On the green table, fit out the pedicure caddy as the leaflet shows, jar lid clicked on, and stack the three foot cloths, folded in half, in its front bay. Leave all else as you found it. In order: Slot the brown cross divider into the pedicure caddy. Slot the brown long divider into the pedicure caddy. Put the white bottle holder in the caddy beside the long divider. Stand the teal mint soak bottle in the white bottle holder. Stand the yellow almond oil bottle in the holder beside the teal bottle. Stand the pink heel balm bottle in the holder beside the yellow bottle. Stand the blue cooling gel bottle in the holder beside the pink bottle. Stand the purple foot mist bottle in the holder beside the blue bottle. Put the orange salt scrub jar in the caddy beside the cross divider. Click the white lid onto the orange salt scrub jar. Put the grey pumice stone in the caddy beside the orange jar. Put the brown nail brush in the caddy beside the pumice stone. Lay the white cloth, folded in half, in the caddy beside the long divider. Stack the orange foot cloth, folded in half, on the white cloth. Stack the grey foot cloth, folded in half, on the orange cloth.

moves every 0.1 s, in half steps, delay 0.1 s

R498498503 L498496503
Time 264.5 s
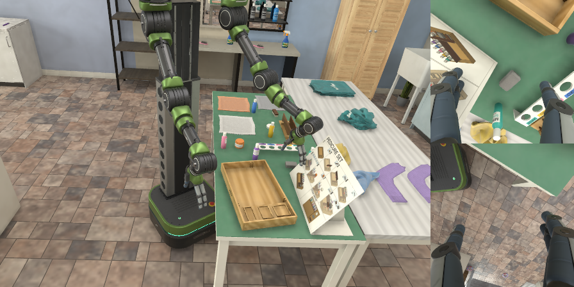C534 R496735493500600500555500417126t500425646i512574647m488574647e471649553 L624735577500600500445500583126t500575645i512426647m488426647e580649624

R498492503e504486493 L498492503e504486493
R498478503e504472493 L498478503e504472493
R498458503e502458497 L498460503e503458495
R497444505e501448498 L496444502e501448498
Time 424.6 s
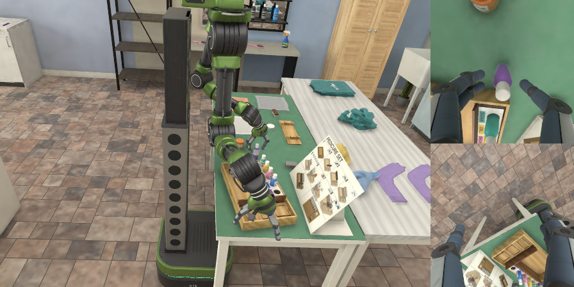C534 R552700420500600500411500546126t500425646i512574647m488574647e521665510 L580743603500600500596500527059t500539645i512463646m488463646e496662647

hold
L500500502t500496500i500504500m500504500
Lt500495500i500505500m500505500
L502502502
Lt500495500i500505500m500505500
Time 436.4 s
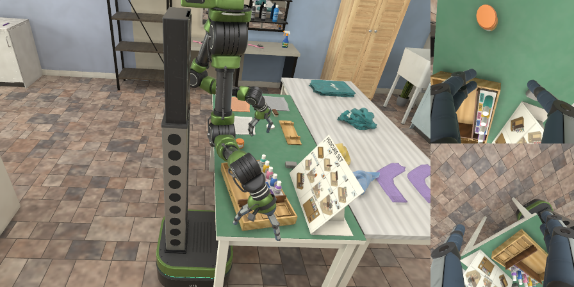C534 R552700420500600500411500546126t500425646i512574647m488574647e521665510 L580720613500600498594501534087t500553645i512448646m488448647e489660646

L429482585502484502500
L433484574502486502500
L436488564502486500500
L442490554502488500500
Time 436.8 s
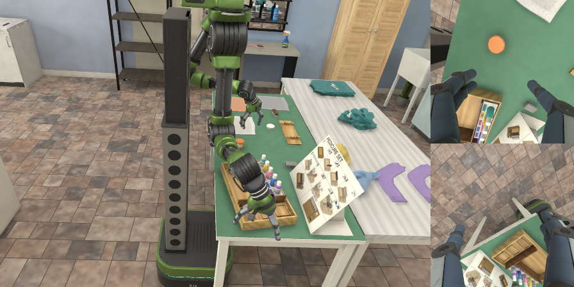C534 R552700420500600500411500546126t500425646i512574647m488574647e521665510 L569717626499600499591502541087t500553645i512448646m488448647e473653645

L450492546502490498500
L457494535502492498500
L465498527502494498500
L477498517
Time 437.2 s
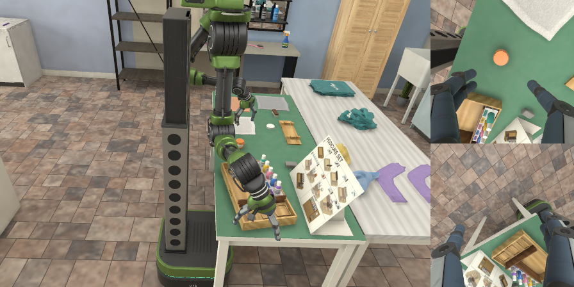C534 R552700420500600500411500546126t500425646i512574647m488574647e521665510 L561716633500600499589500546087t500553645i512448646m488448647e463647641

hold
hold
hold
hold
hold
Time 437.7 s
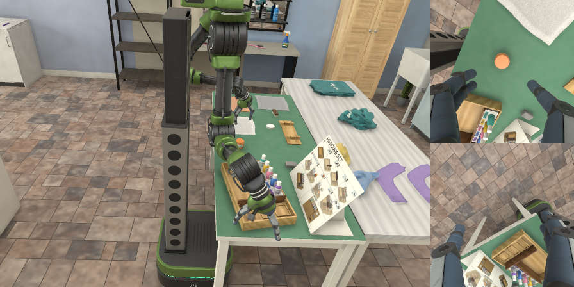C534 R552700420500600500411500546126t500425646i512574647m488574647e521665510 L559716635500600500588500547087t500553645i512448646m488448647e460644640

L500500502
L500502504
hold
L500502502
hold
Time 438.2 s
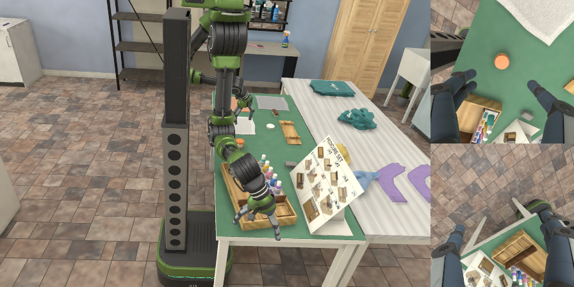C534 R552700420500600500411500546126t500425646i512574647m488574647e521665510 L559716635500600500588500547087t500553645i512448646m488448647e460644639

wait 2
R500502502 L500504502
R500512502e500512500 L500512502e502514498
R500526502e500528500 L500528502e500528498
R500544502e500544500 L500544500e500544498
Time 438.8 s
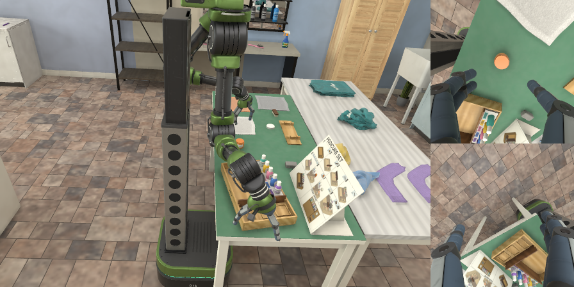C534 R552700420500600500411500546126t500425646i512574647m488574647e521666510 L559717635500600500588500547087t500553645i512448646m488448647e460645639

R500558500e500552502 L500558500e502554500
R500564500e500556502 L500566500e502558500
R500564502e500556502 L500566502e502558498
R500560502e500556502 L500562502e502558498
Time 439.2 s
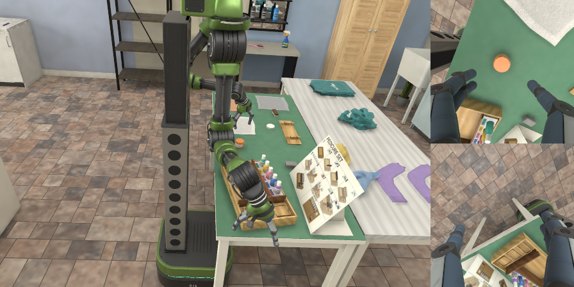C534 R552709420500600500411500546126t500425646i512574647m488574647e521673511 L559725635500600500588500547087t500553645i512448646m488448647e460652639

R498556502e500556502 L500558502e500556498
R498556502e500556500 L500556500e500556500
R498554500e500556500 L500554500e500556500
R500552500e500556500 L498552500e500556500
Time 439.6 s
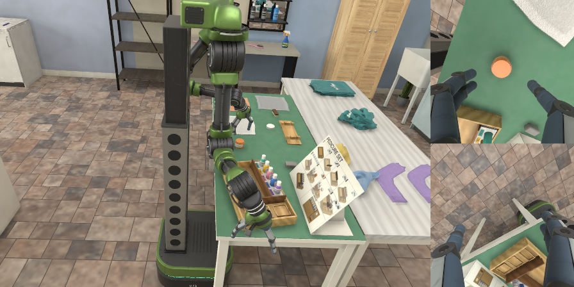C534 R552718420500600500411500546126t500425646i512574647m488574647e521682511 L559735635500600500588500547087t500553645i512448646m488448647e460661639

R500552500e500556498 L500554502e500556500
R500554502e500556500 L498556502e500556498
R500554502e500556500 L500556502e500556498
R500550502e500556500 L500550500e500556500
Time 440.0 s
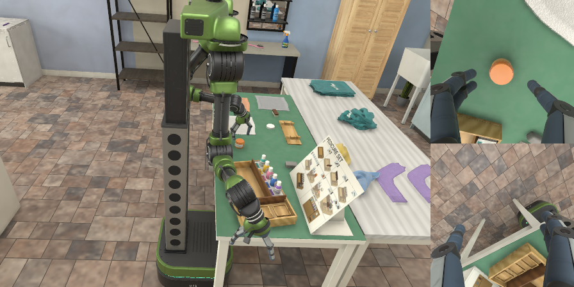C534 R552727420500600500411500546126t500425646i512574647m488574647e521691511 L559744635500600500588500547087t500553645i512448646m488448647e460670639

R500540502e500554496 L500540500e498554500
R500526500e500538496 L500526500e498538500
R500512500
hold
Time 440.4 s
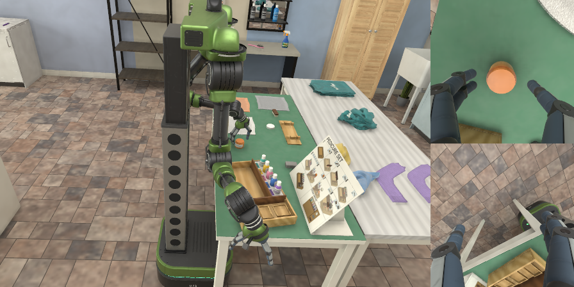C534 R552734420500600500411500546126t500425646i512574647m488574647e521700510 L559751635500600500588500547087t500553645i512448646m488448647e460679639

hold
L498508502t500498500i500502500m500501500
L500514500t500495500i500505500m500504500
L500520500500498500500
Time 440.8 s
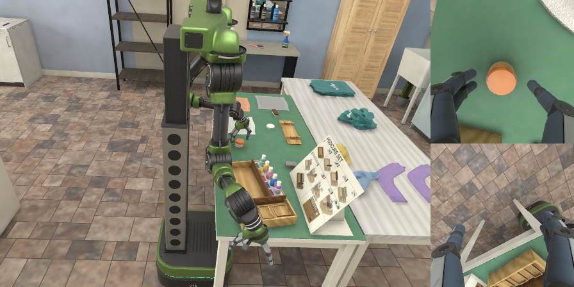C534 R552734420500600500411500546126t500425646i512574647m488574647e521700510 L559751635500600500588500547087t500553645i512449646m488448647e460679639

L500520498t500495500i500505500m500505500
Lt500495500i500505500m500505500
L498508500t500495500i500505500m500505500
Lt500495500i500505500m500505500
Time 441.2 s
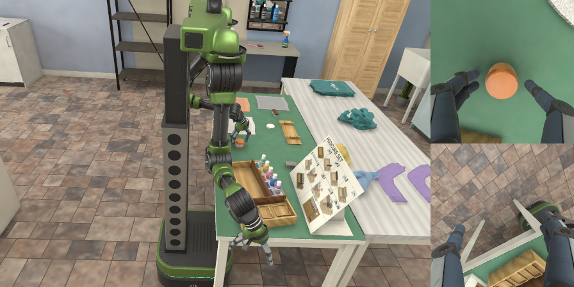C534 R552735420500600500411500546126t500425646i512574647m488574647e521700510 L559754634500600500588500548076t500547645i512454646m488453647e461680640

Lt500495500i500505500m500505500
Lt500495500i500505500m500505500
Lt500495500i500505500m500505500
Lt500495500i500505500m500505500
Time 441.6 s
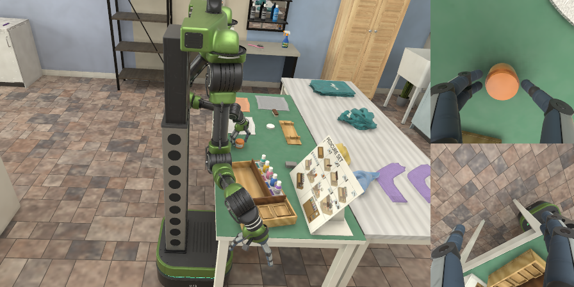C534 R552735420500600500411500546126t500425646i512574647m488574647e521700510 L559755634500600500588500548065t500541645i512460646m488459647e461680641

Lt500495500i500505500m500505500
Lt500495500i500505500m500505500
Lt500495500i500505500m500505500
Lt500501500i500505500m500505500
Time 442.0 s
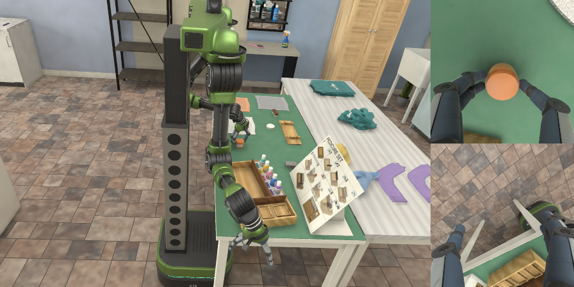C534 R552735420500600500411500546126t500425646i512574647m488574647e521700510 L559755634500600500588500548054t500536645i512465646m488464647e461680641

Lt500501500i500505500m500505500
Lt500497500i500502500m500502500
Lt500490498i500504499m500504499
Lt500484497i500507498m500507498
Li500509498m500509498
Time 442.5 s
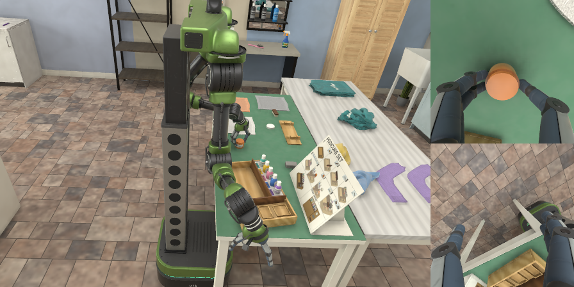C534 R552735420500600500411500546126t500425646i512574647m488574647e521700510 L559755634500600500588500548049t500534645i512468647m488467647e461680641

L500492502t500486497i500511498m500511498
L500474502
L504456494
L511442484500502500500
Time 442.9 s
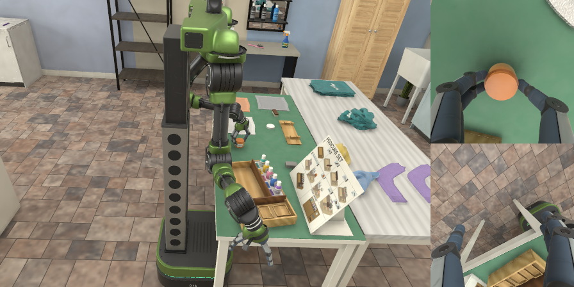C534 R552735420500600500411500546126t500425646i512574647m488574647e521700510 L559753635500600500588500548048t500532645i512468646m488467647e460680640

L523434465498506500500
L532432445498510500500
L535434425498512502500
L533436409500512502500
